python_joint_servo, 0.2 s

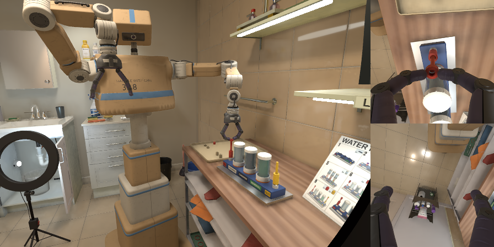R joints 134 27 -95 120 -83 41 94, 293 -186 1235, 0 0 -100, 0 100 0, 126, tips 0 -74 146, 0 74 147. L joints 93 52 -112 95 -69 1 29, 381 379 961, 0 -2 -100, 24 97 -2, 15, tips 0 16 130, 0 -16 130. Torso joints 623. Base. Camera 1134 -348 1286, -84 50 -22, 51 86 -2
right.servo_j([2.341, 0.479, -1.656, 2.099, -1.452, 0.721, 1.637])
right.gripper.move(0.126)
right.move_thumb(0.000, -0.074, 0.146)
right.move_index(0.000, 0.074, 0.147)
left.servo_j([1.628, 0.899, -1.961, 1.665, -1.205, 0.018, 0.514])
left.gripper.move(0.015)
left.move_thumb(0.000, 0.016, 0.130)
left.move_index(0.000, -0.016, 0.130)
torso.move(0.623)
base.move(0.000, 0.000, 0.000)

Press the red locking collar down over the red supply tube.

left.servo_j([1.605, 0.894, -1.965, 1.649, -1.184, 0.007, 0.503])
left.gripper.move(0.000)
left.move_thumb(0.000, 0.012, 0.127)
left.move_index(0.000, -0.008, 0.126)
